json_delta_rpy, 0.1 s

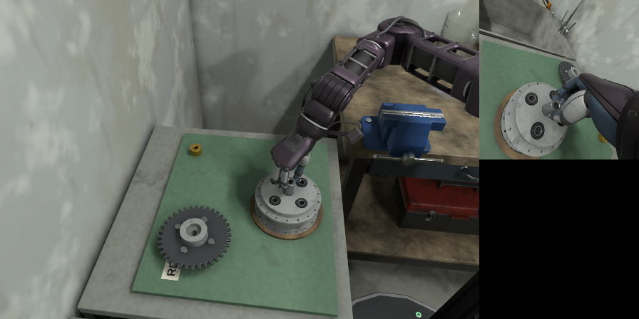R 443 -141 113, 0 0 -100, 73 68 0, 16, tips 13 24 105, 20 52 105, 6 52 105, -8 35 47, -18 35 43. Base. Camera 482 349 693, 9 -68 -73, -99 -12 -1

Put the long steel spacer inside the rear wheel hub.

{"arm": {"position": {"x": 0.2, "y": 0.0, "z": -2.2}, "grip": 0.01}}
